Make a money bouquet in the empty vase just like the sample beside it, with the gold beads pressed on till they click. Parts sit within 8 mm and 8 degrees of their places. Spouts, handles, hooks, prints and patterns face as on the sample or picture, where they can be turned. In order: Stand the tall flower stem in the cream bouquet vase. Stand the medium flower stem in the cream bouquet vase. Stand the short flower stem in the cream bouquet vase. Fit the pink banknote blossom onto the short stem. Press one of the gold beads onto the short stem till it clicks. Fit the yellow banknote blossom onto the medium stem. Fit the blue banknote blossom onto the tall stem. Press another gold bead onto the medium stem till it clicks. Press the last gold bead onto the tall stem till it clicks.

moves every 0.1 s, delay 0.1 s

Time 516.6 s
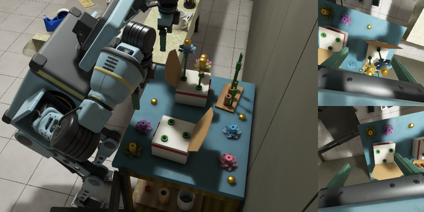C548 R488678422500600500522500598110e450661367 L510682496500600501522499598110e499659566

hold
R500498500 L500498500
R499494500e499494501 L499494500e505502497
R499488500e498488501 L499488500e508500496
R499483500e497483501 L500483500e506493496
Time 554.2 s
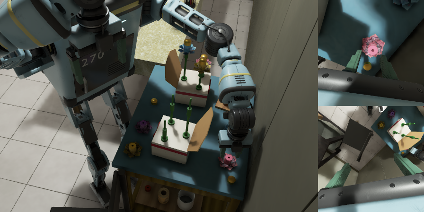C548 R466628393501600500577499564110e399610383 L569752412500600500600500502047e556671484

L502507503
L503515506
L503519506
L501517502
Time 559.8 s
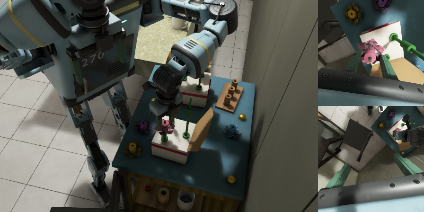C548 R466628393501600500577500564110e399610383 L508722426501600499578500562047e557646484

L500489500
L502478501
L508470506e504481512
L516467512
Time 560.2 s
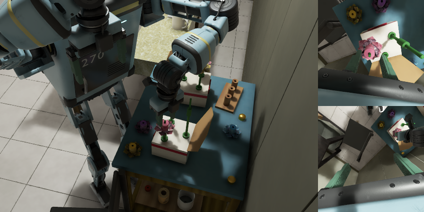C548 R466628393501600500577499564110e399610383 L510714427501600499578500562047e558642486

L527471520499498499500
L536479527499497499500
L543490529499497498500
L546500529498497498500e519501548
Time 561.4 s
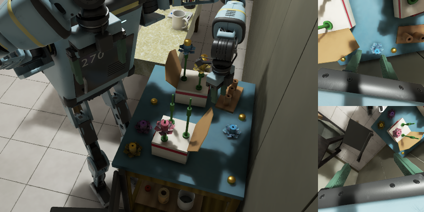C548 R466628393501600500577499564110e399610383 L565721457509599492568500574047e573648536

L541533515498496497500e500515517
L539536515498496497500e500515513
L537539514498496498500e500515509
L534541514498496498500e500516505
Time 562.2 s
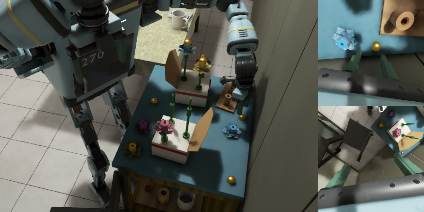C548 R466628393501600500577500564110e399610383 L594754470515598489559500581047e572661542

L508511503
hold
hold
hold
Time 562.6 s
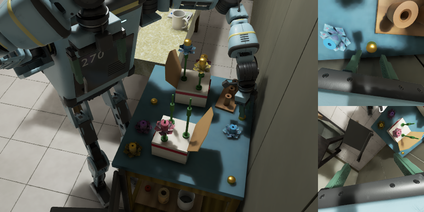C548 R466628393501600500577499564110e399610383 L596756471516598489559500581047e572662542

L499508500
L499516501
L498520502
L499517501
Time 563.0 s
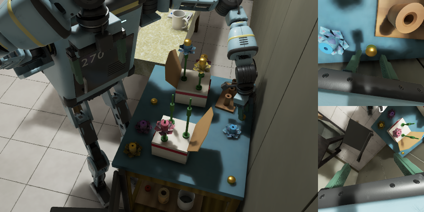C548 R466628393501600500577500564110e399610383 L595762471516598489559500581047e572665540

L499511501
hold
hold
L500499500500500500474
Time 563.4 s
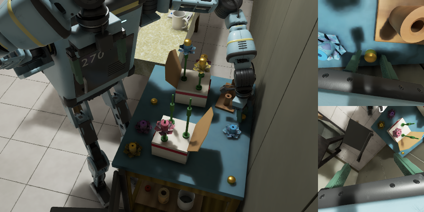C548 R466628393501600500577500564110e399610383 L595765471516598489559500581047e572666539

hold
hold
hold
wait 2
L499490500500500500490
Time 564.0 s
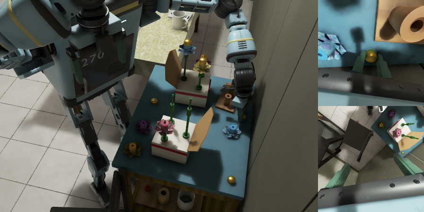C548 R466628393501600500577500564110e399610383 L595765471516598489559500581028e572666539

L498478499
L492465496
L485457493500501500500e500481510
L479455490e500480506
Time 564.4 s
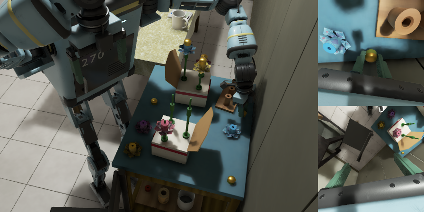C548 R466628393501600500577500564110e399610383 L593753470516598488559500581028e572660544

L474456489
L469460488
L465463487501501501500
L462466486
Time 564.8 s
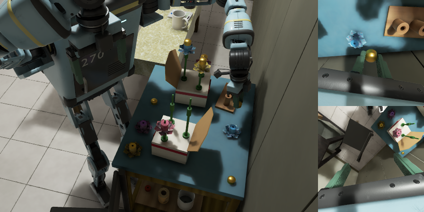C548 R466628393501600500577500564110e399610383 L581735465516598488560500580028e572654544

L459469486e501486486
L457473486e500485480
L455477486
L454479484
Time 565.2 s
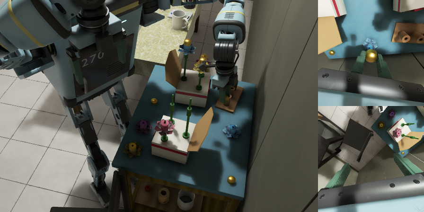C548 R466628393501600500577500564110e399610383 L563722459516598489560499580028e572648537

L453483484
L453484482e496486462
L453486480501500500500
L453487479
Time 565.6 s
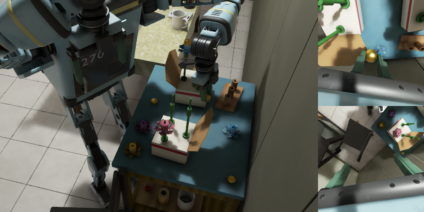C548 R466628393501600500577500564110e399610383 L543714451516598489560499580028e571643521

L454488477
L456489474
L458490471e481491453
L460490468499499501500e477488455
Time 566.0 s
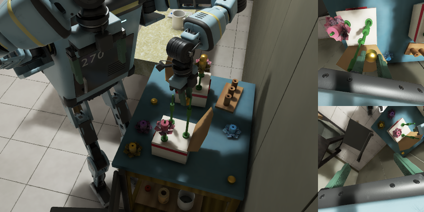C548 R466628393501600500577500564110e399610383 L523709440516598489560499580028e564639500

L464491468e476492459
L472493474
L481495482
L491497491
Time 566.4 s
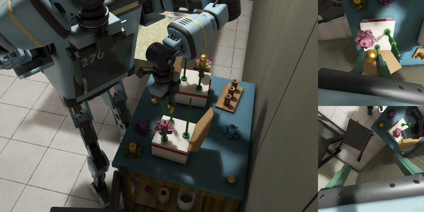C548 R466628393501600500577499564110e399610383 L509705428516598489559500581028e556637486

hold
hold
hold
L500510498499500499500
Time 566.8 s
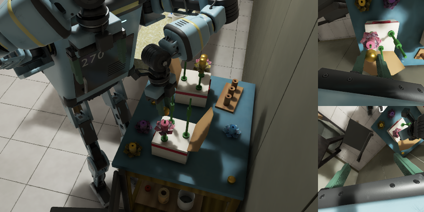C548 R466628393501600500577500564110e399610383 L508705427515598489559500581028e555637485

L501519496498500498500
L501521497
L500518498
L500516500
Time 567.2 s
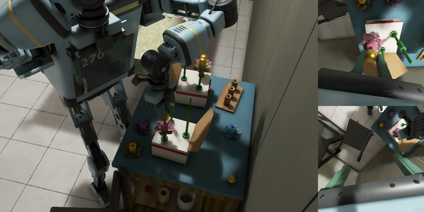C548 R466628393501600500577500564110e399610383 L508712426517598487559500581028e555641483

L500513500
L500512500
L500512500
L500512500e499503498
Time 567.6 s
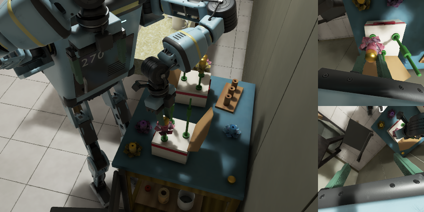C548 R466628393501600500577500564110e399610383 L508717425517598487559501580028e555644482

L500515500
L501516500
L501516501
hold
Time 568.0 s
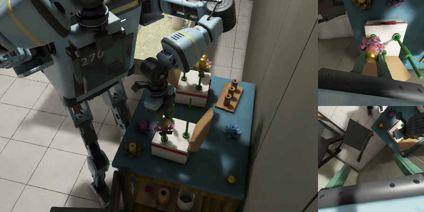C548 R466628394501600500577500564110e399610383 L508718425518597486559501580028e554643482

hold
L501508501501499501500
L501502501
L502500501
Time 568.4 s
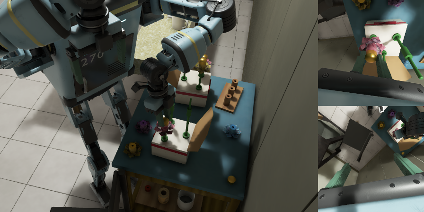C548 R466628393501600500577500564110e399610383 L508718425518597486559501581028e555643482

L503499501500500501519
L503499501500500500500
hold
hold
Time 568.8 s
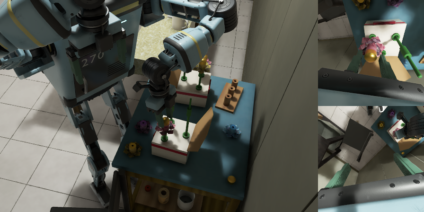C548 R466628394501600500577500564110e399610383 L509717426517598487559501581047e555643483

L500498500
L500490500
L498481500
L490476499
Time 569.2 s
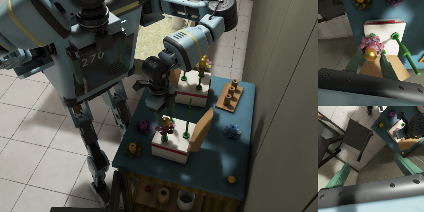C548 R466628393501600500577500564110e399610383 L509714426517598487559501581047e555641483

L480476498501501501500
L468484497502501501500e482488482
L459495497502500501500e476494475
L457511497502500501500e474505472
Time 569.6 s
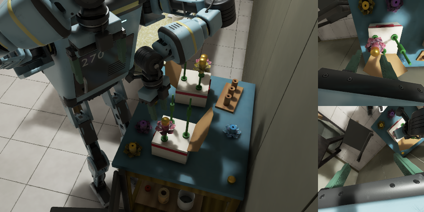C548 R466628393501600500577500564110e399610383 L498706425516598488560500580047e548636476

L459525498502500502500e475514473
L467540501502500502500e479523476
L475548502e483528481
L483552502501501501500e487531486
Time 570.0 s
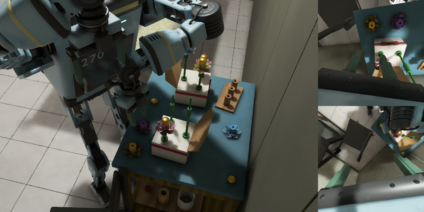C548 R466628393501600500577500564110e399610383 L482718424514599491559499581047e538645466

L489554503500501502500e491532490
L495555505500500502500
L499552505500499501500
L500540503
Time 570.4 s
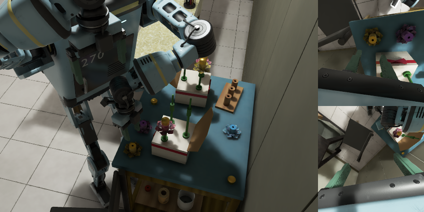C548 R466628393501600500577500564110e399610383 L478742426512599491560500580047e535660463

L500528503
L500514502
hold
L501500500500499500500
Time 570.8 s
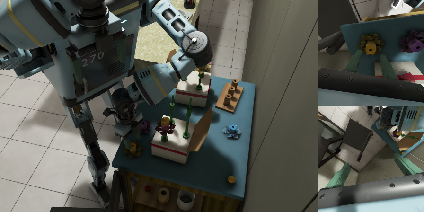C548 R466628393501600500577499564110e399610383 L478752427512599491559500580047e535665463

hold
L500500500
L499501500
L499507500e497501499
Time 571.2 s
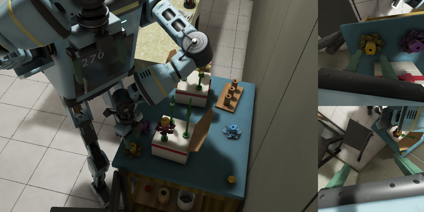C548 R466628393501600500577500564110e399610383 L478752427512599491559500581047e535665463

L498514500
L498516499
L498515500
L499509500
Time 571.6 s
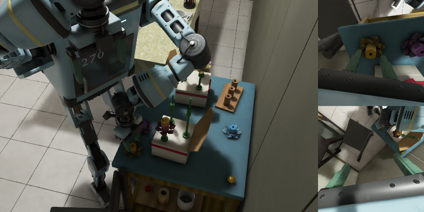C548 R466628393501600500577500564110e399610383 L477758427512599492559500581047e533668462

hold
hold
L499500500500500500478
hold
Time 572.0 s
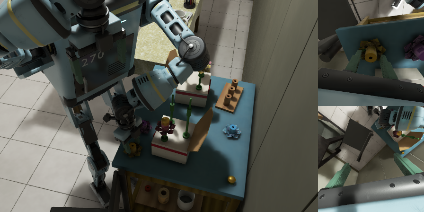C548 R466628393501600500577500564110e399610383 L477759427512599491559500581047e532669462

L500500500
hold
L500500500500500500497
hold
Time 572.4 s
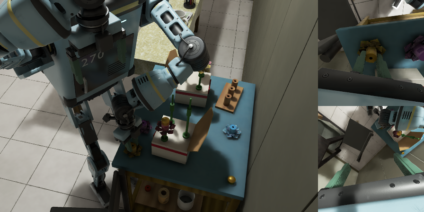C548 R466628393501600500577500564110e399610383 L477759427512599491559500581027e532669462

L500500500
hold
hold
L500489500
L501476500500501500500
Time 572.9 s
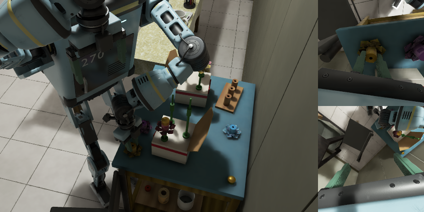C548 R466628393501600500577499564110e399610383 L477757427512599491559500581027e533668462

L503463501e509474502
L505454503500501501500e512467505
L508449505500502501500
L510447506
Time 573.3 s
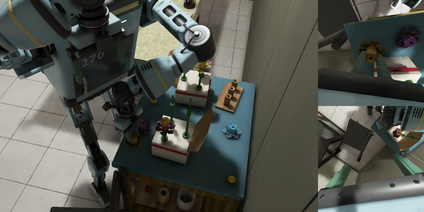C548 R466628393501600500577499564110e399610383 L479738428511599491561501580027e538655465

L513449507501502500500
L516450506501503500500e516467518
L521452506
L526454507500502500500
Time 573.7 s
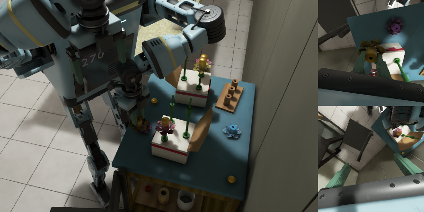C548 R466628393501600500577499564110e399610383 L486716431511599491563500578027e546641473

L531459507500502500500
L536461505500502500500
L539466503500502499500
L540472502500502499500
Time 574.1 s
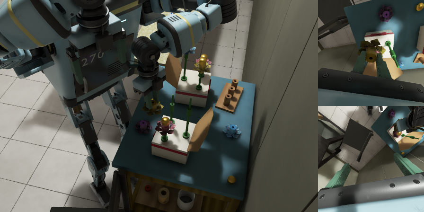C548 R466628393501600500577499564110e399610383 L501699433511599490565500576027e555634487

L533480501e514491526
L524487501500501500500
L512493500
L503498500
